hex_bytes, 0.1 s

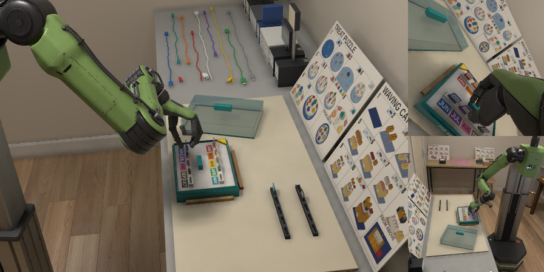R -95 878 1286, 7 94 -35, 99 -2 14, 15, tips 15 32 125, 23 62 125, 6 62 126, -10 40 66. Base. Camera 1789, -3 55 83, 100 5 0

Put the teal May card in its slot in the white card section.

800800800800800800D67800800800800800800800800800800800800800800800
